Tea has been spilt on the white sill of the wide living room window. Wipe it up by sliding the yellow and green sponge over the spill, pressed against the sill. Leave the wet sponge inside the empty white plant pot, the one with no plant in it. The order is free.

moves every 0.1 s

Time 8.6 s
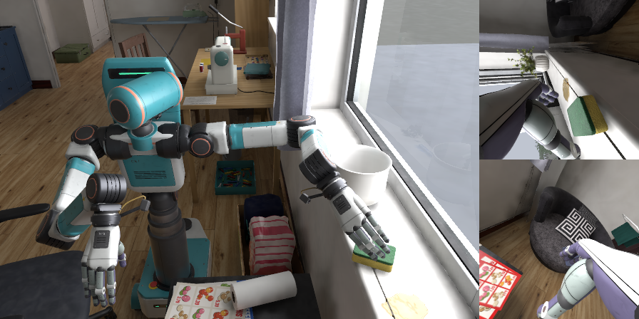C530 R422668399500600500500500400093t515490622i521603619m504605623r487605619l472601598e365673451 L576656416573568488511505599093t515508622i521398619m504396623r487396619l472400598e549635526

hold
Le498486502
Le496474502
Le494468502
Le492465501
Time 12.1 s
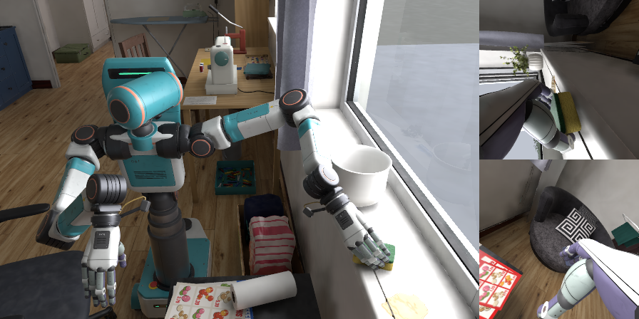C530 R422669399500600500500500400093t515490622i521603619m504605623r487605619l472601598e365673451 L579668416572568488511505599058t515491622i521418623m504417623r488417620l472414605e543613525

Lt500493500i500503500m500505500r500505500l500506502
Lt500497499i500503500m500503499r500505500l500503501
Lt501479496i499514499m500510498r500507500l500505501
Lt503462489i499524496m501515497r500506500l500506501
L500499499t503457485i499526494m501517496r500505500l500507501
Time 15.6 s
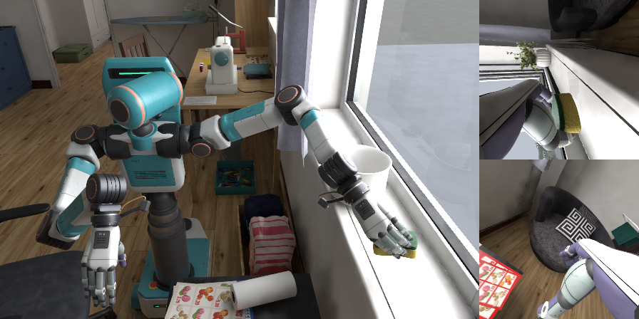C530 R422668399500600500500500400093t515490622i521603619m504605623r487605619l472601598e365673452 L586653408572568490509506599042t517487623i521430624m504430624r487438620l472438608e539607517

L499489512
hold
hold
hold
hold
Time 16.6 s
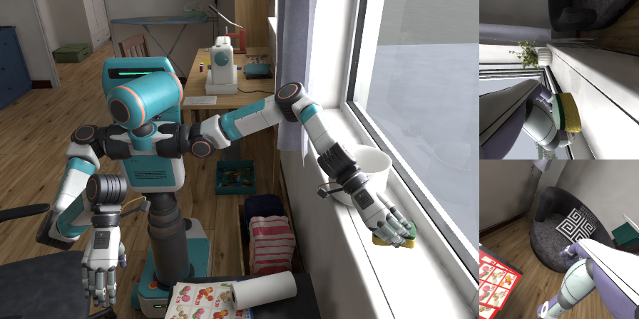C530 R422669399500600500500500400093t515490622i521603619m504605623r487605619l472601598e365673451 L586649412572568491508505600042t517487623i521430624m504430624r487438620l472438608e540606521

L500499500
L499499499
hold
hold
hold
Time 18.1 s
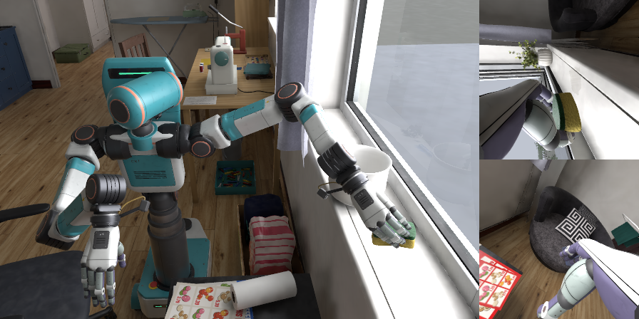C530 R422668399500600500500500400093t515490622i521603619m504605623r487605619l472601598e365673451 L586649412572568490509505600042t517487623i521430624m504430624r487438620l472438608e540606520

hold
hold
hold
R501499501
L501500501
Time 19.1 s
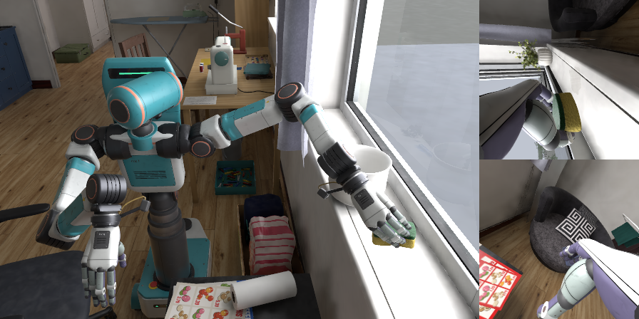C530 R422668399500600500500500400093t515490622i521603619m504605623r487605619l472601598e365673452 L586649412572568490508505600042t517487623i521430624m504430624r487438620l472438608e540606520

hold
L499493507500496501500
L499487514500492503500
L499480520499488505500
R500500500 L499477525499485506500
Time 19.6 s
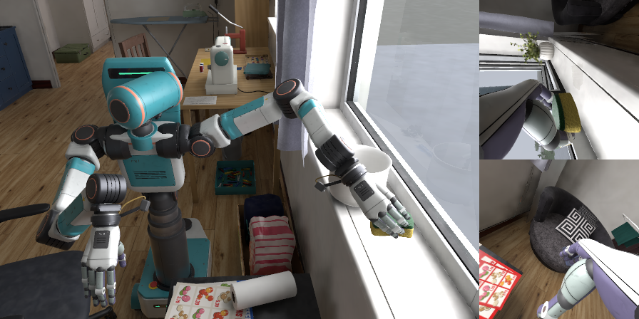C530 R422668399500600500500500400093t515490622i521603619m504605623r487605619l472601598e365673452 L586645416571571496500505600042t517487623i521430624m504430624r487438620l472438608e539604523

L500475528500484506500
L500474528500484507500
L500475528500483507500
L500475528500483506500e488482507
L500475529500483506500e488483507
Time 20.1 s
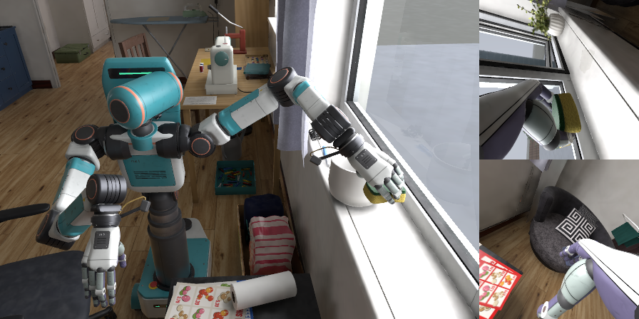C530 R422669399500600500500500400093t515490622i521603619m504605623r487605619l472601598e365673452 L586631434558580517466504594042t517487623i521430624m504430624r487438620l472438608e534595529

L500477529499484506500e490486507
L501481530499484507500
L501484531500483507500
L500487533500483506500
L500491534500484506500
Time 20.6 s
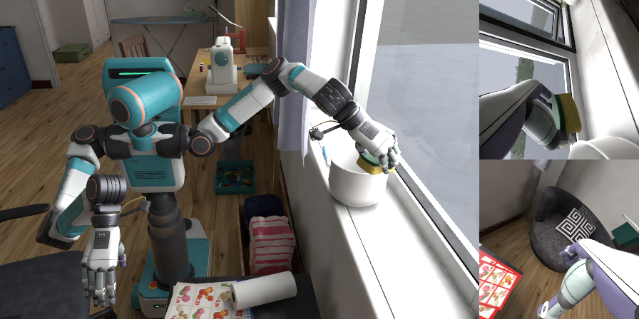C530 R422669399500600500500500400093t515490622i521603619m504605623r487605619l472601598e365673452 L586622451540586532438499579042t517487623i521430624m504430624r487438620l472438608e530590534

L501495536500484507500
L501498536500483507500
L501501537500483506500
L500501537500484506500e495497515
L500501537500484507500e495497515
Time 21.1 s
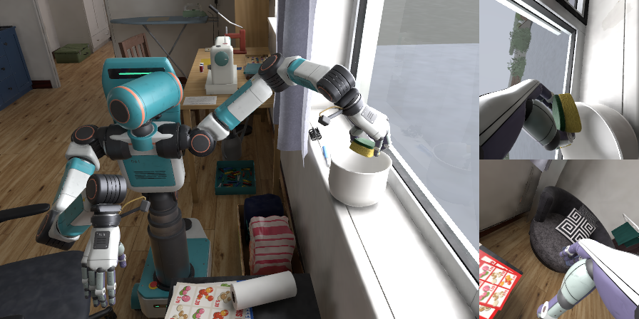C530 R422669399500600500500500400093t515490622i521603619m504605623r487605619l472601598e365674451 L586621471517590540418491556042t517487623i521430624m504430624r487438620l472438608e528588542

L501501536500484506500e496498514
L501502529500487505500
L500501520500492503500
L500500510500496501500
hold
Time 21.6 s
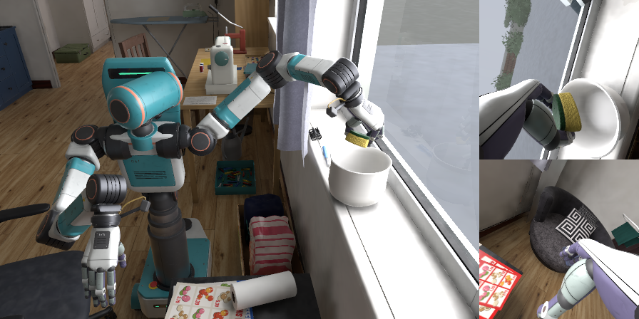C530 R422669399500600500500500400093t515490622i521603619m504605623r487605619l472601598e365673452 L586622485502591541409484539042t517487623i521430624m504430624r487438620l472438608e527588548

hold
hold
hold
hold
hold
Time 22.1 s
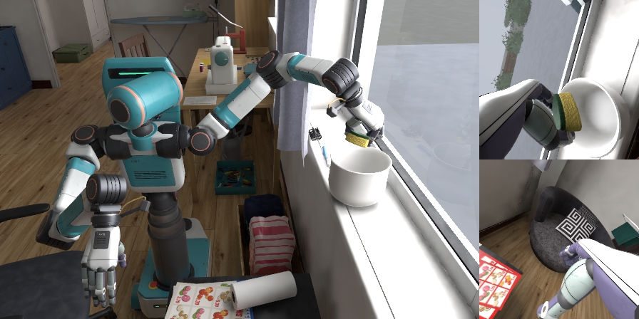C530 R422669399500600500500500400093t515490622i521603619m504605623r487605619l472601598e365673452 L586622485502591542409484539042t517487623i521430624m504430624r487438620l472438608e527588548

L499500500
hold
hold
hold
hold
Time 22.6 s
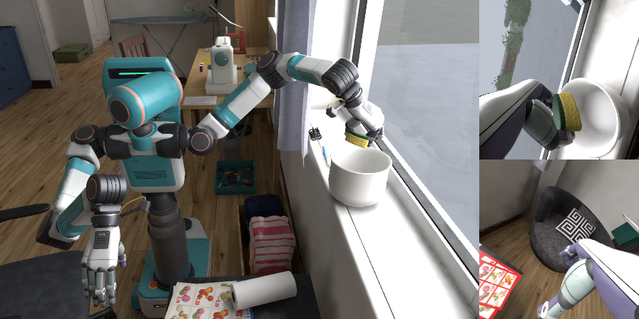C530 R422669399500600500500500400093t515490622i521603619m504605623r487605619l472601598e365673452 L585622485502591542409484539042t517487623i521430624m504430624r487438620l472438608e527588548

hold
hold
hold
hold
L500499501
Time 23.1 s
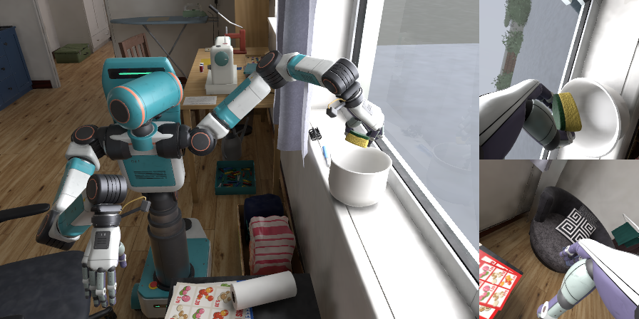C530 R423669399500600500500500400093t515490622i521603619m504605623r487605619l472601598e365673451 L585622485502591542409484539042t517487623i521430624m504430624r487438620l472438608e527588548

R500499500
R499499500
hold
hold
hold
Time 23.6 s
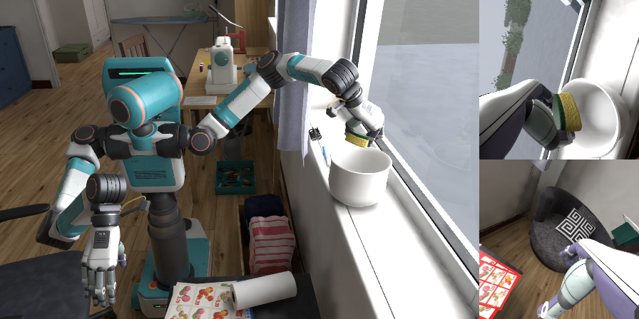C530 R422668399500600500500500400093t515490622i521603619m504605623r487605619l472601598e365673451 L585622484502591542409484539042t517487623i521430624m504430624r487438620l472438608e527588548

R500500500 L502509502
L504520503
L504529503
L502534502
L500537501
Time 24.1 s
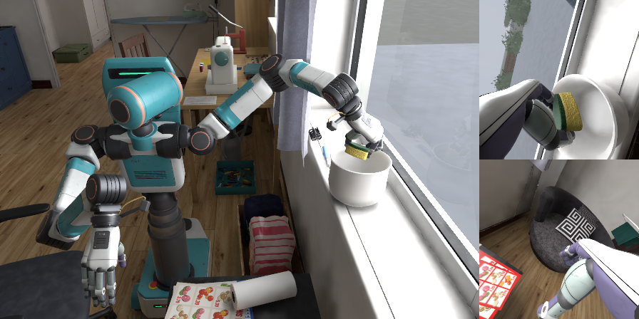C530 R422669399500600500500500400093t515490622i521603619m504605623r487605619l472601598e365673451 L587632485502591542409484539042t517487623i521430624m504430624r487438620l472438608e530592550

L500537500e505508503
L500536500
L499534500
L499530501
L500526501
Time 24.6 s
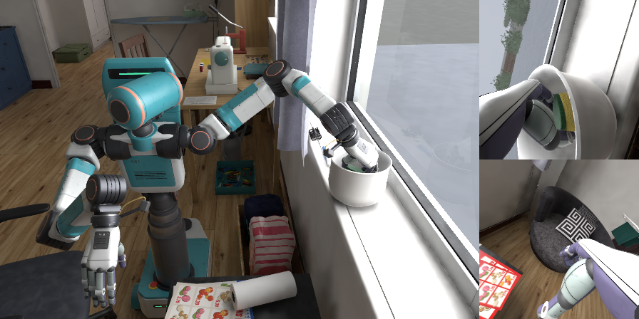C530 R422669399500600500500500400093t515490622i521603619m504605623r487605619l472601598e365673452 L587654485502591542409484539042t517487623i521430624m504430624r487438620l472438608e533597552

R500499501 L500522501
L500518500
L500509500
L500502501
hold
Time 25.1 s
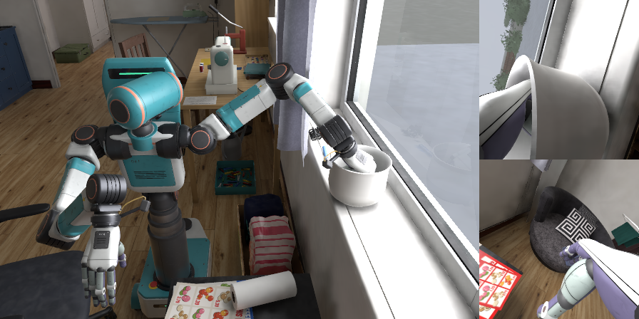C530 R422668399500600500500500400093t515490622i521603619m504605623r487605619l472601598e365673452 L587661485502591542409484539042t517487623i521430624m504430624r487438620l472438608e534599552

hold
hold
hold
hold
hold
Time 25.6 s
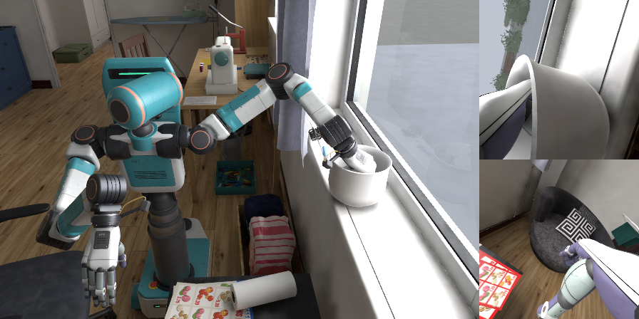C530 R422668399500600500500500400093t515490622i521603619m504605623r487605619l472601598e365673451 L587661485502591542409484539042t517487623i521430624m504430624r487438620l472438608e534599552

hold
Lt498494500i501500500m500500499r500497500l499495500
Lt498503500i501488500m500488500r501487501l498482499
Lt499509499i500479499m500479499r501473500l499474497
Lt499509499i500481498m500481499
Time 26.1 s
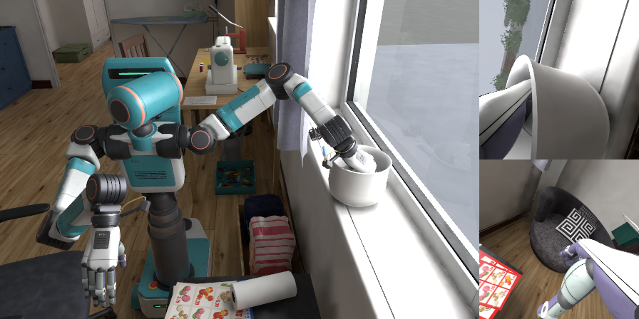C530 R422668399500600500500500400093t515490622i521603619m504605623r487605619l472601598e365673451 L587661485502591542409484539060t516493623i522418624m504417624r487424621l471422607e534599552

Lt499508498i499485497m500485497r501481498l501487497
Lt499504499i500494499m500492498r500487498l501492497
Lt500501500i500499500m500499500r500494499
L499499500r500499500
L499490500t500499500r500502500
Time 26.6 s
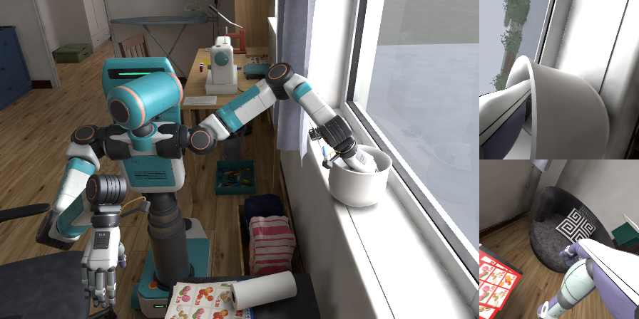C530 R422669399500600500500500400093t515490622i521603619m504605623r487605619l472601598e365673451 L587661485502591542409484539079t515499622i521406622m504405623r488404619l472407603e534599552

L500479501t500499500i500501500
L500466500
L500456499
L499451500
L499451500
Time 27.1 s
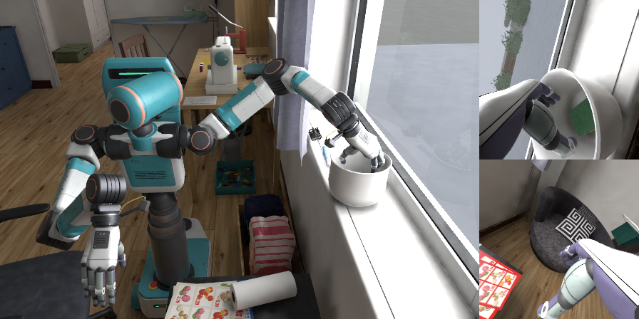C530 R422668399500600500500500400093t515490622i521603619m504605623r487605619l472601598e365674451 L587642485502591541409484539077t515498622i521407622m504406623r488406619l472407603e531595552

L498453496e490484489
L494455491e490482484
L487464480e492484478
R501499500 L481476470e493486472
L478485463e495491469
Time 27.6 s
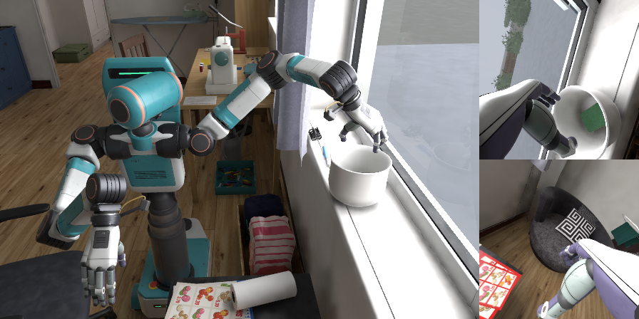C530 R422668399500600500500500400093t515490622i521603619m504605623r487605619l472601598e365673451 L583622479502591541409484539077t515498622i521407622m504406623r488406619l472407603e527586541

L476488461e499496468
R500499501 L480491468e499497473
L486494477
L492496488
hold
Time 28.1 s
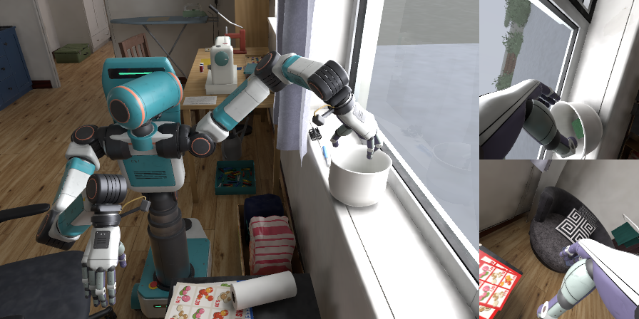C530 R422668399500600500500500400093t515490622i521603619m504605623r487605619l472601598e365673451 L572617461502591542409484539077t515498622i521407622m504406623r488406619l472407603e525584529

hold
L500500501
hold
hold
hold
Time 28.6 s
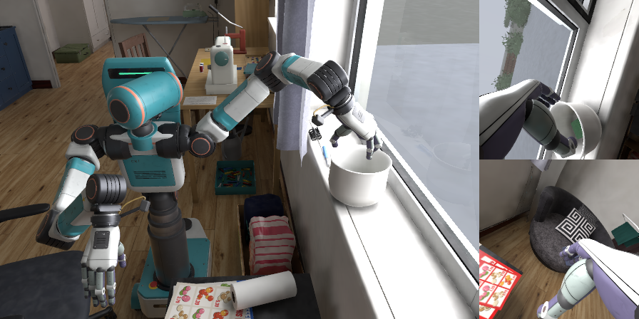C530 R422668399500600500500500400093t515490622i521603619m504605623r487605619l472601598e365673452 L572617461502591542409484539077t515498622i521407622m504406623r488406619l472407603e525584529

R500500500 L499500500
R501500500 L500500500
hold
hold
hold
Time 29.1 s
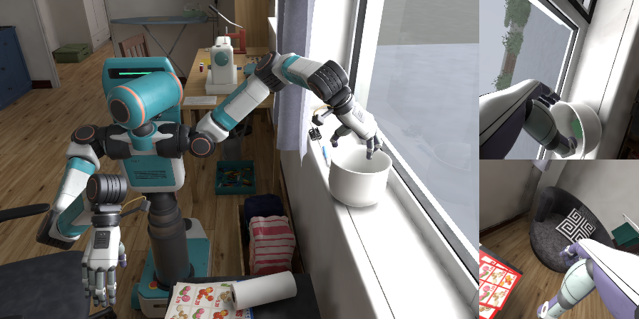C530 R422669399500600500500500400093t515490622i521603619m504605623r487605619l472601598e365673452 L572617461502591542409484539077t515498622i521407622m504406623r488406619l472407603e525584529

hold
hold
hold
hold
hold
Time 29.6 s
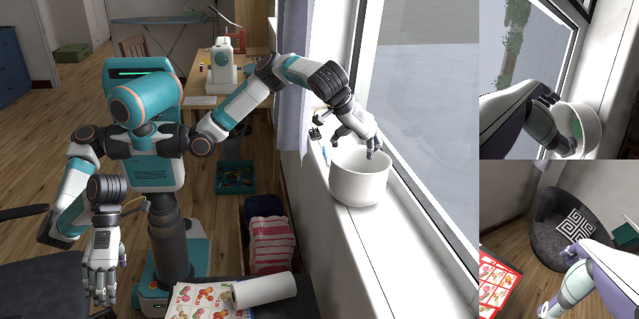C530 R423669399500600500500500400093t515490622i521603619m504605623r487605619l472601598e365673451 L572617461502591542409484539077t515498622i521407622m504406623r488406619l472407603e525584529

hold
hold
hold
hold
hold
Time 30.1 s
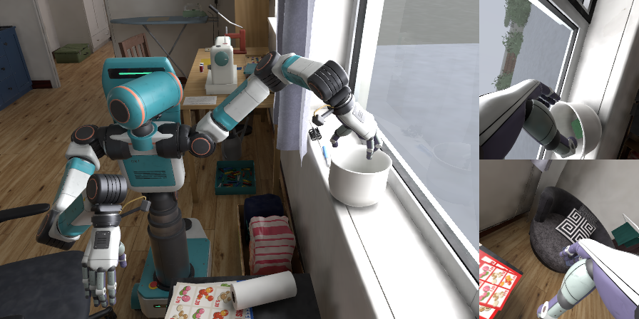C530 R423669399500600500500500400093t515490622i521603619m504605623r487605619l472601598e365673451 L572617461502591542409484539077t515498622i521407622m504406623r488406619l472407603e525584529

hold
hold
hold
hold
hold
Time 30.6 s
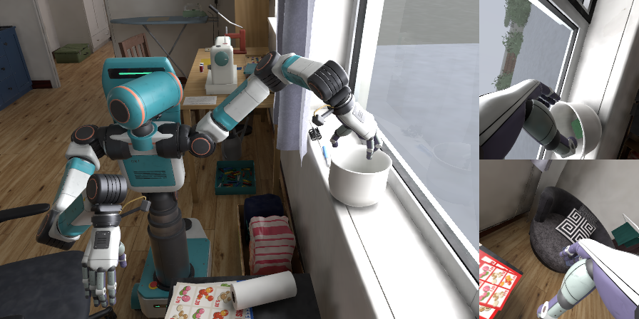C530 R423669399500600500500500400093t515490622i521603619m504605623r487605619l472601598e365673452 L572617461502591542409484539077t515498622i521407622m504406623r488406619l472407603e525584529

done
